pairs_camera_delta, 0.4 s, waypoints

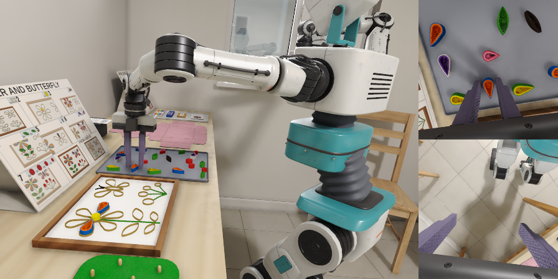R 376 -207 1159, -9 96 28, -75 12 -65, 128. L -247 79 882, -9 96 28, 100 9 0, 30. Base. Camera 370, 9 -96 -28

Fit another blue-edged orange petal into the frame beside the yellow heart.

L: position x=+0 y=+0 z=+0 grip=-10
